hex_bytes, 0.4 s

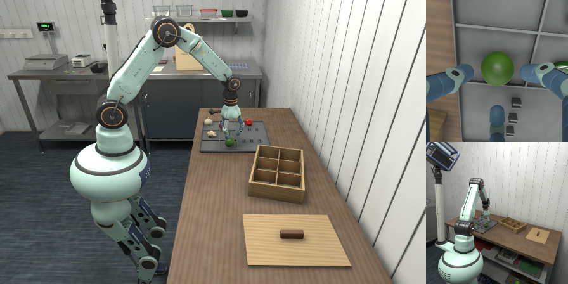R 75 597 1155, 0 100 -1, 44 1 90, 57, tips 0 -36 146, 31 18 146, -31 18 146. Base. Camera 673, -1 49 87, 100 1 0

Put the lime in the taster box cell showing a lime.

7FB8009A57FD81C8019A3800800800800800800800800800800800800
